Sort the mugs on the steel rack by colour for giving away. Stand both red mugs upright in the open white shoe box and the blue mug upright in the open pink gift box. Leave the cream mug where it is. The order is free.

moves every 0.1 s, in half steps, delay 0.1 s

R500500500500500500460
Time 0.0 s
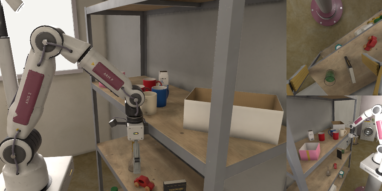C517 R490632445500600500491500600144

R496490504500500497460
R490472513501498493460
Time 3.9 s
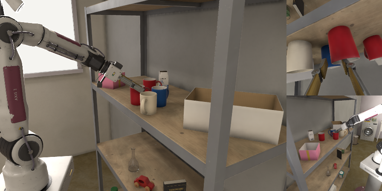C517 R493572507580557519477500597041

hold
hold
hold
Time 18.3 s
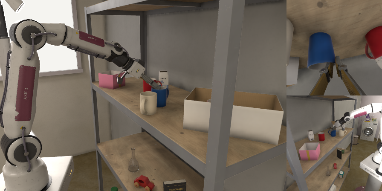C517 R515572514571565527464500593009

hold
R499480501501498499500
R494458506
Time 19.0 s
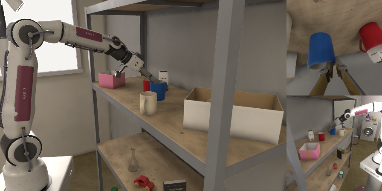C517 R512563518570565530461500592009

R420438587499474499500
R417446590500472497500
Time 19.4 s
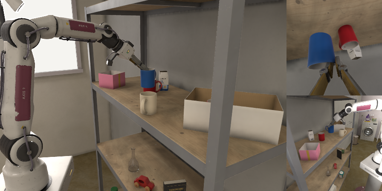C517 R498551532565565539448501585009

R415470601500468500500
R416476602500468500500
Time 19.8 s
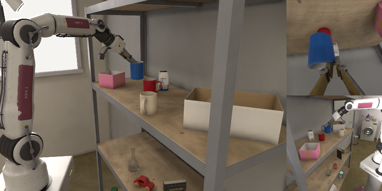C517 R483545549557564551433501574009

R419490605500468500500
R417492606500468500500
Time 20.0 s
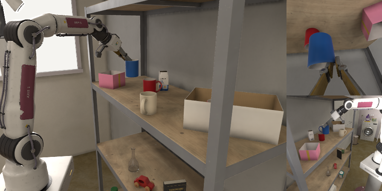C517 R476544559552565556427500568009

R420494606501468499500
R419494608501470499500
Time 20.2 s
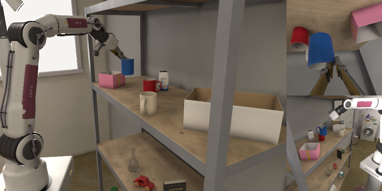C517 R469543568546565560420500561009

R420496606501470499500
R419500605500468500500
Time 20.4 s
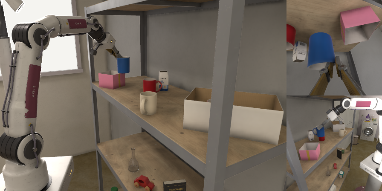C517 R461543578541565565415500553009

R423504601501470501500
R429506595503472500500
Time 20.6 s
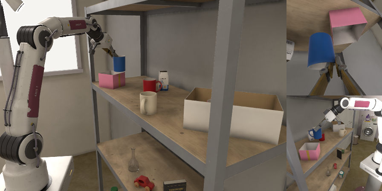C517 R454543587534565568411500545009

R441506579503478500500
R455506559501482499500
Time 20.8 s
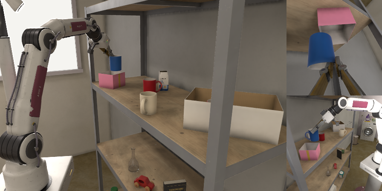C517 R447543596528565571407500537009

R475502532
R489500514
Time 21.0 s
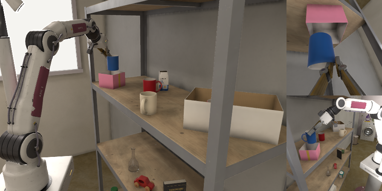C517 R443544602524565573405500531009

hold
hold
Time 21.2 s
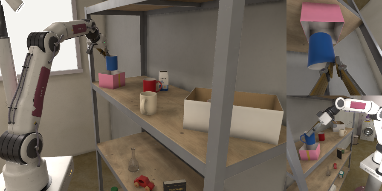C517 R441544604522564573404500529009

R501500499
R501502499
R501518499
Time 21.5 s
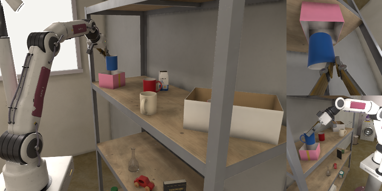C517 R441544604522564573404500529008

R500540500
R499564499
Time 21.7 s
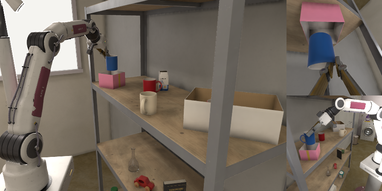C517 R441545604522564573404500529008

R499578499
R499582499
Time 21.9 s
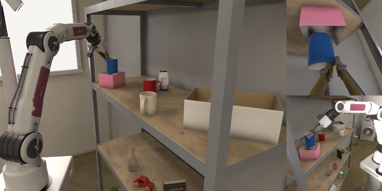C517 R441550604522564573404500529008

R499580499
R499570499
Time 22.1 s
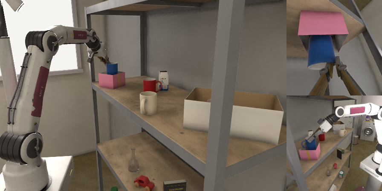C517 R441558604523564573404500529008

R499558499
R499544499
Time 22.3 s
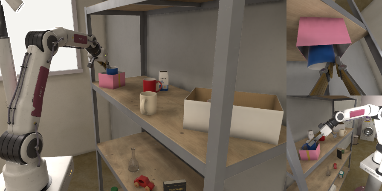C517 R441565604523564573404500529008

R500532500500498500510
R500518500
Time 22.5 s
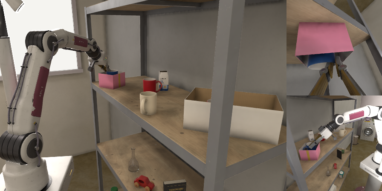C517 R441569604522564573404500529008

hold
hold
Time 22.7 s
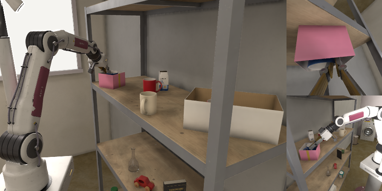C517 R441571604522564574404500529008

hold
hold
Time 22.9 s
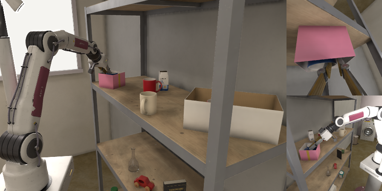C517 R441572604522564574404500528019

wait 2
R500482500
R500460500
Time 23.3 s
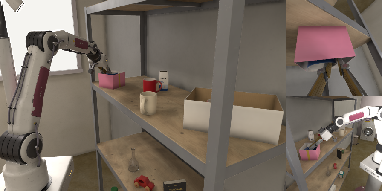C517 R441572604522564574404500528019

R504430496
R514414488500502500521
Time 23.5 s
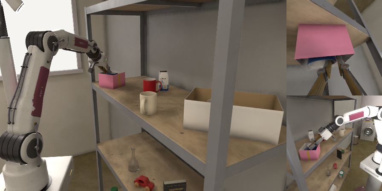C517 R441569604522564574404500528019

R533410471503502500500
R551422452
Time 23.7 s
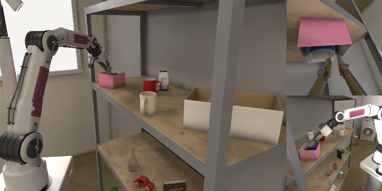C517 R442562603522564574404500529019

R571446435504500498500
R582468423506500497500
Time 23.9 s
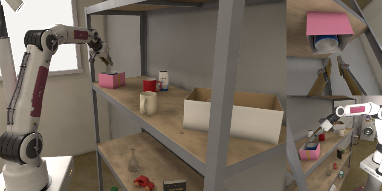C517 R445556601522564574404500529019

R589490419507500498500
R592502416508500497500
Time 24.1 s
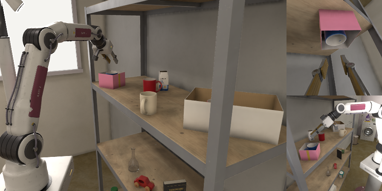C517 R453551593523562575404500529040

R592512416507500498500
R592516416506500497500
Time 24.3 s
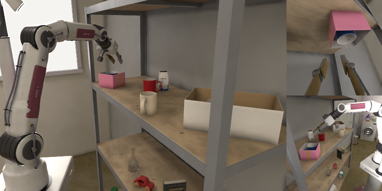C517 R461550586523560577404499529040

R590520417506500497500
R590524417506500497500
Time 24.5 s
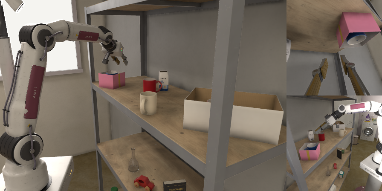C517 R469552578523558578404499529040

R590526417506502497500
R589528419506502497500
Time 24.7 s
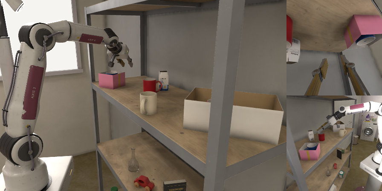C517 R477553571523556579404500528040

R583526422506500497500
R578526428506500497500
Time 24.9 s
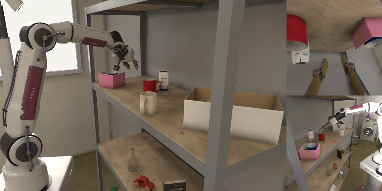C517 R485556563524554580404500529040

R564522442
R547518457
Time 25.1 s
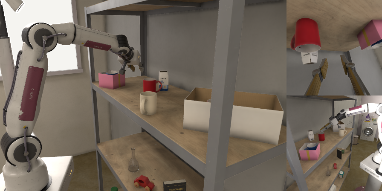C517 R492558557524553582404500528040

R526510475
hold
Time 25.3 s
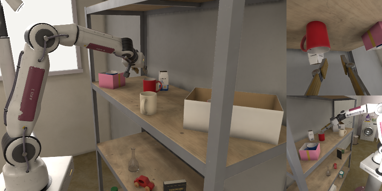C517 R497560552524552582404500529040

R503500497
hold
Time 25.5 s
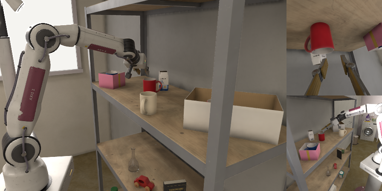C517 R498560551525552582404500529040

hold
R502514510
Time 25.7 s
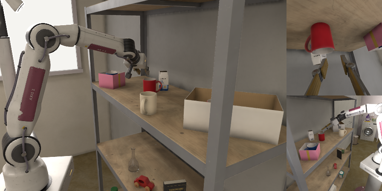C517 R499560551525552582404500529040

R503532517
R506548525
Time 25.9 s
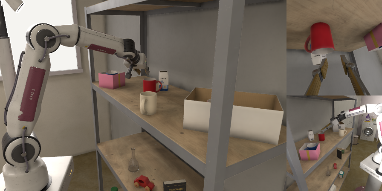C517 R499561551525552582404500529040

R506552525
R506546522
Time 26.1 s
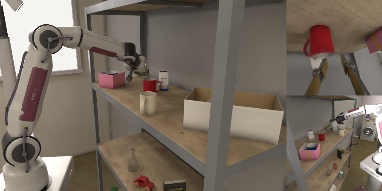C517 R499566554525552582404500529040

R503534517
R502520510
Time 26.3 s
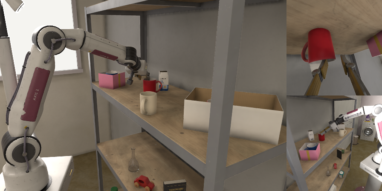C517 R500570556525552582404500529040

hold
R501502501
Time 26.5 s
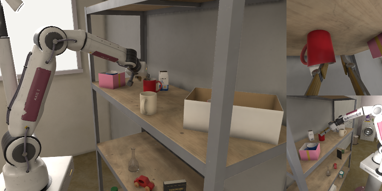C517 R500571556525552582404500529040

R500500500501500501460
hold
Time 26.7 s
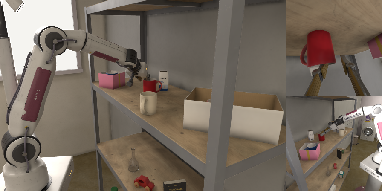C517 R500572557525552582404500529040

hold
hold
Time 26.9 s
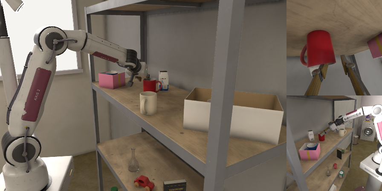C517 R500572557524552582404500529034

hold
hold
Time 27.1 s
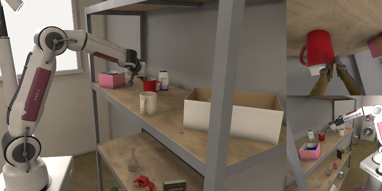C517 R500572556525552582404500529008

hold
hold
R501480499
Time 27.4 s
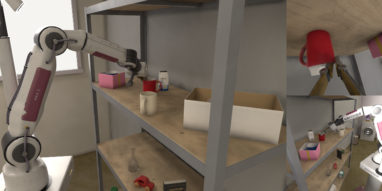C517 R500572557524552582404499529008

R507458493501502499500
R522432474500508497500
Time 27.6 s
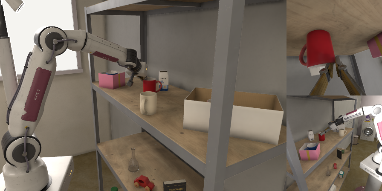C517 R500570556524552582404499529008

R540420452500516497500
R559420429500522497500
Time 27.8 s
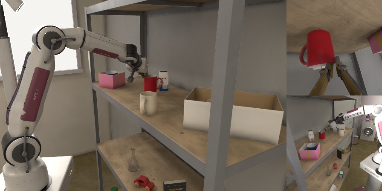C517 R502564554527552581405500531008

R570428415501528499500
R577438405501530499500
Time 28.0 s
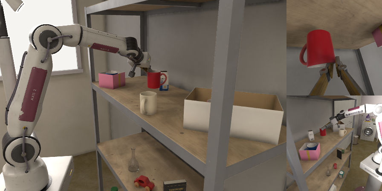C517 R507557548532552579407500538008

R579444404501532499500
R581450401500532500500
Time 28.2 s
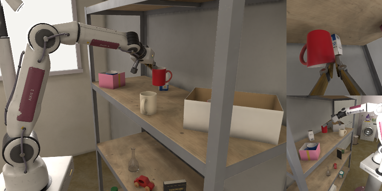C517 R514552539540552576411500546008

R583452402500532500500
R584458398499532499500
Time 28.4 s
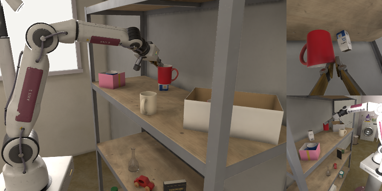C517 R521547530547552572416499555008

R584460398500532497500
R583464396500534497500
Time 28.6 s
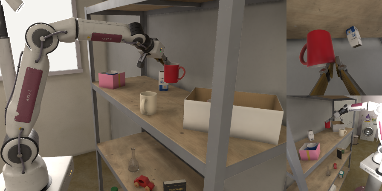C517 R529544521553552567422500563008

R584466398501534499500
R583472396501534499500
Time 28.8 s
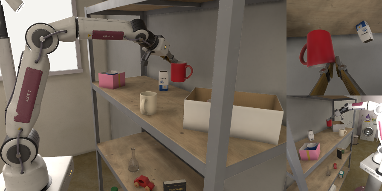C517 R536541512560552561429500570008

R584476395500534497500
R584484392500534497500
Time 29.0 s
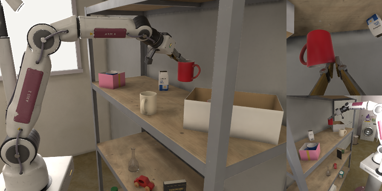C517 R544538503566551555436499577008

R584490392500534497500
R584496392500534497500
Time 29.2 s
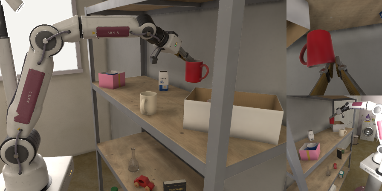C517 R551537493571551548445500583008

R584500392500534500500
R582502391500532500500
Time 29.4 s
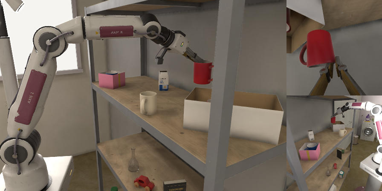C517 R559537483576551540453500588008

R582502391500532500500
R582504391499532499500
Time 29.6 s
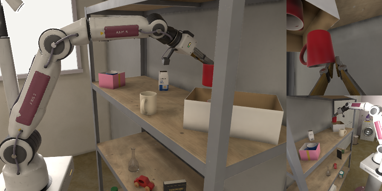C517 R566537473579551533462499593008

R583502394497534500500
R580502396499532499500
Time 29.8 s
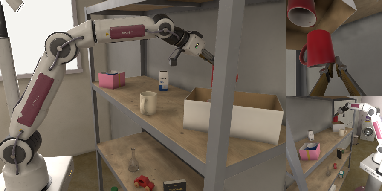C517 R573537464582551525471499596008

R574500402500530500500
R562500418499526499500
